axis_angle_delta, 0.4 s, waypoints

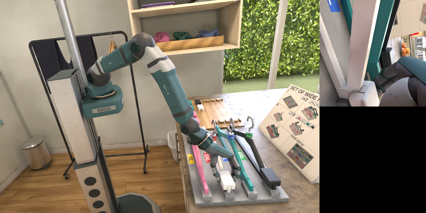R 481 -500 70, -11 -57 -82, 98 -18 -1, 36, tips 15 19 124, 20 70 125, 5 71 126. Base. Camera 169 -946 603, 18 90 -39, 97 -24 -10

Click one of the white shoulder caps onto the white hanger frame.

position: 0.0 0.1 0.5; rotation: -0.82 0.56 0.15 0.1; gripper: 2.1; thumb: 0.3 2.6 -0.7; index: 0.0 -1.7 -0.5; middle: 0.0 -0.8 -0.2
base: 0.0 0.0 0.0
